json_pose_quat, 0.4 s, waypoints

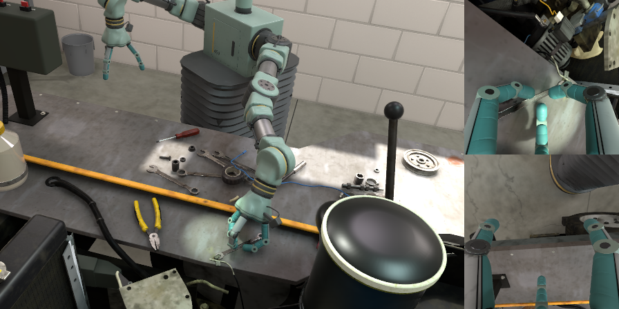R 507 -107 122, 0 0 -100, 0 100 0, 142, tips 0 -82 147, 71 41 147, -71 41 147. L 630 691 -11, 54 12 -83, 81 18 55, 24, tips 0 20 132, 18 -10 133, -17 -10 132. Camera 1146 1161 796, -56 -57 -60, -75 65 9
{"right": {"position": [0.507, -0.107, 0.122], "rotation": [0.001, -0.001, -1.000, 0.001], "gripper": 0.142, "thumb": [0.000, -0.082, 0.147], "index": [0.071, 0.041, 0.147], "middle": [-0.071, 0.041, 0.147]}, "left": {"position": [0.630, 0.691, -0.011], "rotation": [0.181, 0.597, 0.748, 0.226], "gripper": 0.024, "thumb": [0.000, 0.020, 0.132], "index": [0.018, -0.010, 0.133], "middle": [-0.017, -0.010, 0.132]}}

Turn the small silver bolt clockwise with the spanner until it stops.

{"left": {"position": [0.633, 0.681, -0.013], "rotation": [0.155, 0.575, 0.775, 0.211], "thumb": [0.000, 0.019, 0.132]}}
